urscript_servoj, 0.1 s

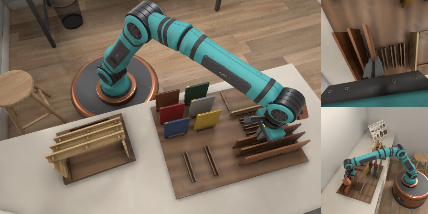R joints -23 26 70 0 84 -54, 848 335 90, 0 0 -100, -97 23 0, 5. Base. Camera 998 -154 930, -45 23 -86, 47 88 -1
servoj([-0.4032, 0.4543, 1.2258, -0.0024, 1.4593, -0.9377])
rq_move(243)
set_base([0.000, 0.000, 0.0000])

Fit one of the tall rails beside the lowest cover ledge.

servoj([-0.4019, 0.4504, 1.1372, -0.0027, 1.5480, -0.9366])
rq_move(255)
set_base([0.000, 0.000, -0.0001])
